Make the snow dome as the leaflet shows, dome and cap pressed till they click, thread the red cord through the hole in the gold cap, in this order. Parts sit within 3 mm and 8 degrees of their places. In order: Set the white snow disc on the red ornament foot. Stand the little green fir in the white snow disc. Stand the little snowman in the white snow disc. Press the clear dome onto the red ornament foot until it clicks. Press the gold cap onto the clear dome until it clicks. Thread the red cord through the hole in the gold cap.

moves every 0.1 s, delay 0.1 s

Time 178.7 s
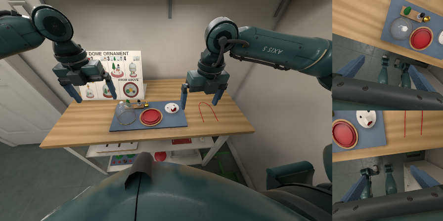C547 R531572323500600499599500517110e603530306 L439568328500600500599500516110e385525277

hold
B505503497
B516509488
B529517478
B537522472
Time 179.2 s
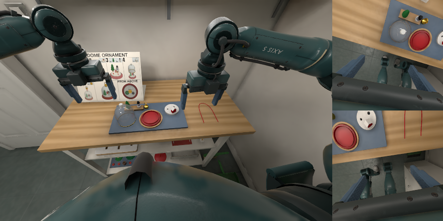C547 R531572323500600500599500517110e603530306 L439567328500600501599500515110e385525275

B537522472
B528516479
B514508490
hold
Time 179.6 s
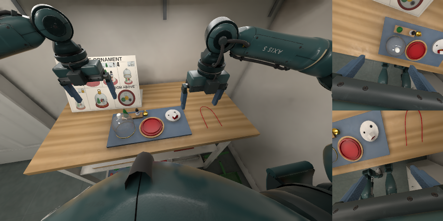C547 R531573323500600499599500517110e604530305 L440568328500600500599500516110e386525275

hold
hold
hold
hold
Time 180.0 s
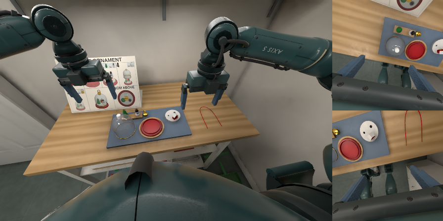C547 R531572323500600499599500517110e603530306 L439568328500600500599500515110e385525277

hold
R499503502500503500460
R497507505500508500460
R495511508500515500460
R493514509500521500460
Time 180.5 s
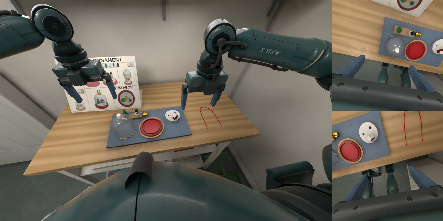C547 R531574324500600499599500511098e602530307 L439568328500600500599500515110e385525277

R493515510500525500460
R493515511500527500464
R493514510500528500500
R494513509500529500500
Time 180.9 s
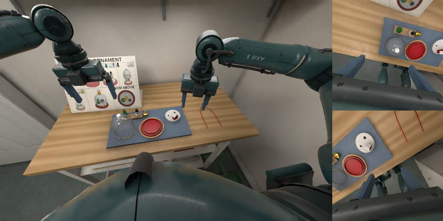C547 R527581329500600499595499470057e598533310 L439568328500600500599500516110e385525277

R494512508501529501500e495500503
R495512508501528501500
R495511508500528500500
R495512508500528500500
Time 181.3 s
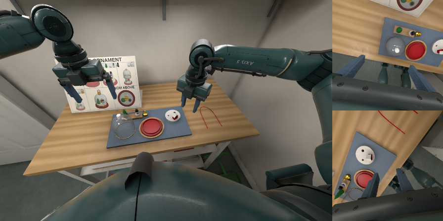C547 R525586332500600500577500437044e597534311 L439568328500600500599500516110e385525277

R494511508500528500500
R495511508500529501500
R495511508500529500500
R495511508500528500500
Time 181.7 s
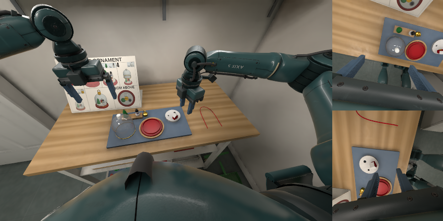C547 R523591336500600499543500410044e594536313 L439568328500600500599500516110e385525277

R494511507500528500500
R495512508501528500500
R495512508501528500500e494502503
R495512508500529501500
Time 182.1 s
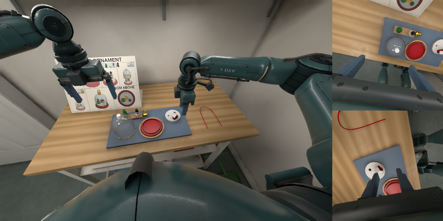C547 R521596339500600500502500400044e591538315 L439568328500600500599500515110e385525277

R494512509500529501500
R494513509500529500500
R494513509500528500500
R493514510500528500500
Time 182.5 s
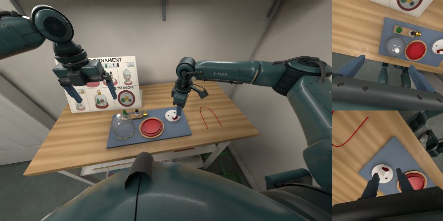C547 R518601343500600500459500409044e588541316 L439568328500600500599500515110e385525277

R493515511500526500500
R493515510501523500500
R495512508501517500500
R496508505500510500500
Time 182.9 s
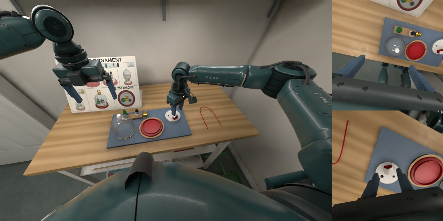C547 R515608348500600500427500432044e583544318 L439568328500600500599500516110e385525277

R498504503500505500500
hold
hold
hold
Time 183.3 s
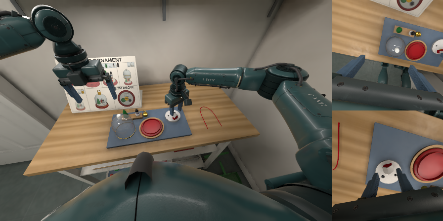C547 R514610349500600500420500439044e581545318 L439568328500600500599500515110e385525277

R500504499
R499510498
R499518498
R499523499
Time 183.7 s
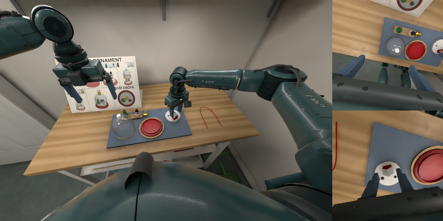C547 R514613349500600500421500439044e581546318 L439568328500600500599500516110e385525277

R500520500
R500514500e499503500
hold
R500502500
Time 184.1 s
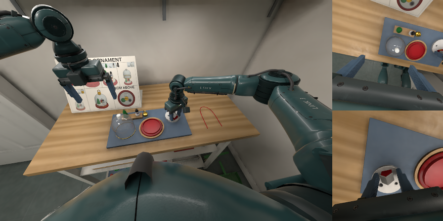C547 R514620349500600500421500439044e580549318 L439568328500600500599500516110e385525277

hold
R500500500500501500460
R500499500500500500460
R500500500500500500460
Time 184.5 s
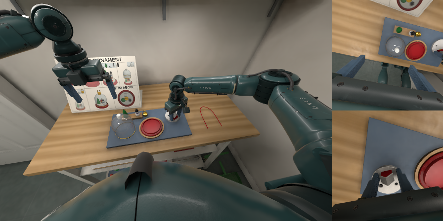C547 R514620349500600500420500440034e580549318 L439568328500600500599500516110e385525277

R500500500500500500466
hold
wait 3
R500495500500499500500
R500490500500496500500
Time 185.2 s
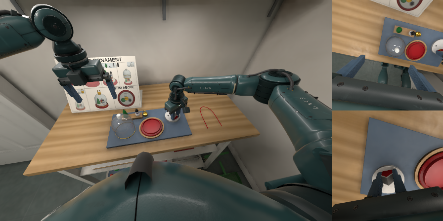C547 R514620349500600500420500440025e580549318 L439568328500600500599500515110e385525277

R498486500500488500500
R496486499500480500500
R494488498500474500500
R492490498500472500500
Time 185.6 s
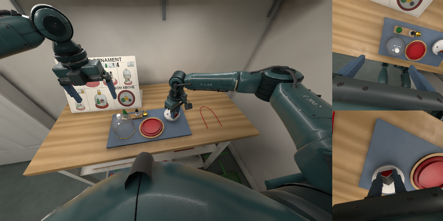C547 R513615348500600500432500427025e580547319 L439568328500600500599500515110e385525277

R490493498500471500500
R489495498500471500500
R489496497500472500500
R490497497500472500500
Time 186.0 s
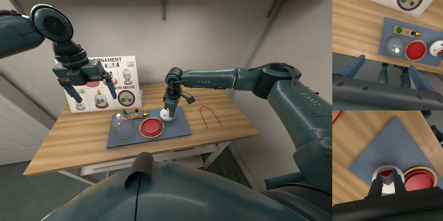C547 R509612347500600500470500405025e578545320 L439568328500600500599500516110e385525277

R489499497500471500500
R489499498501471500500
R489499498501471500500
R488500497500471500500
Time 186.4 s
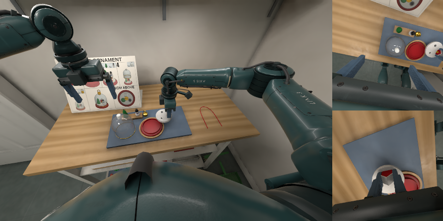C547 R504611346500600500518501402025e573545321 L439568328500600500599500516110e385525277

R488500497500471499500
R488501497500471500500
R488501497500472500500
R488501496500472500500
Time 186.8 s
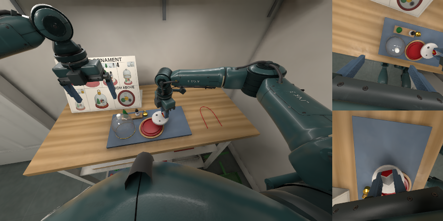C547 R499611345500600500558500419025e568545322 L439568328500600500599500515110e385525277

R488500497500471500500
R487500497500471500500
R487501497501471500500
R487501496501471500500
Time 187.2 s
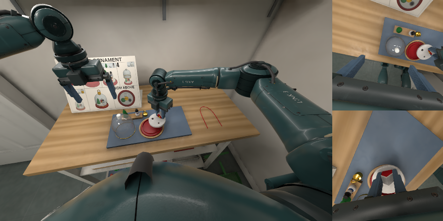C547 R494611344500600500585500447025e565545322 L439568328500600500599500515110e385525277

R486501496500471500500
R485500496500472500500
R485499496500474500500
R485499496500476500500
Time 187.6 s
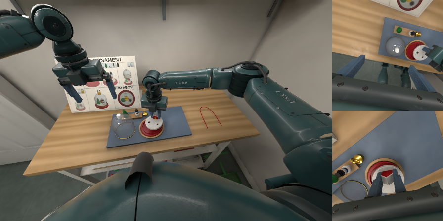C547 R488612342500600500599500487025e559546323 L439568328500600500599500516110e385525277

R488499497500482500500
R492499498500489500500
R496499499500495500500
hold
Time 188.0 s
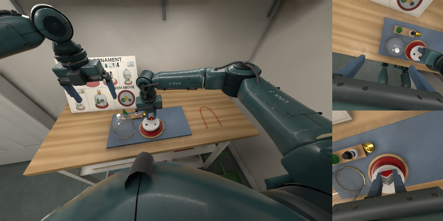C547 R483611341500600500599500515025e554546323 L439568328500600500599500515110e385525277

hold
hold
R501504502
R502508502
R501511501
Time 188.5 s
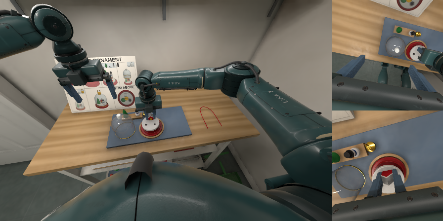C547 R482612341500600500599500516025e554546323 L439568328500600500599500515110e385525277

R501511500
R500510500
R500508501
hold
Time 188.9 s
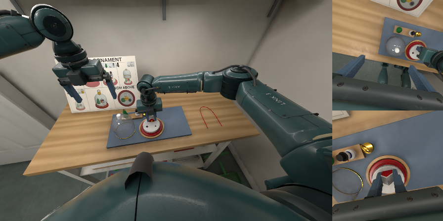C547 R483616342500600500599500516025e554548322 L439568328500600500599500515110e385525277

R500501500
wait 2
R500501500501500500511
hold
R500501500500500500500
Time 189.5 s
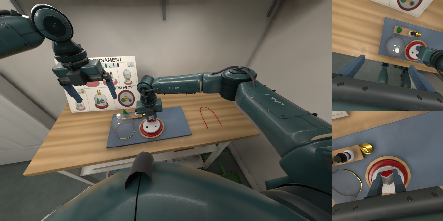C547 R483617342500600500599500516031e554549322 L439568328500600500599500516110e385525277

hold
hold
hold
R500493500 L501505503500500500460
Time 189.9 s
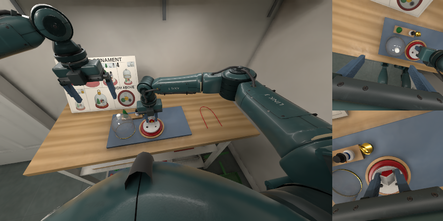C547 R483618342500600500599500516036e554549322 L439568328500600500599500516110e385525277

R500486500 L502511507500500500460
R501477501500502500500 L503520514500500500460
R503472502500506500500 L504528520500500500460
R511477506500513500500 L505535524500500500460
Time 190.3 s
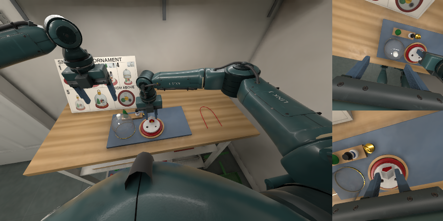C547 R483610342500600500599500514036e554546323 L441574333500600500599500515082e386527279

R520485511500519500500 L506539526500500500463
R528493515500524500500e521492500 L507541527
R531498517500528500500 L506540527e519515518
R533503518499529500500 L505537525500499500500
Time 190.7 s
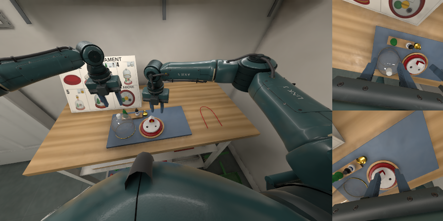C547 R492604347500600501599500483036e561541323 L443591344500600499599500516046e393534286

R534505519499529500500 L505532523
R536508519500529500500 L504524516
R536508520500529500500 L502514510
R538508520500528500500 L501506504
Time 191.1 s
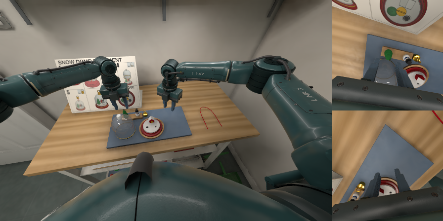C547 R507607355500600500582500442036e572542321 L445604352500600499599500516041e400541292

R539508521500528500500
R540507521500526499500
R537506520500522499500
R528504515501516500500
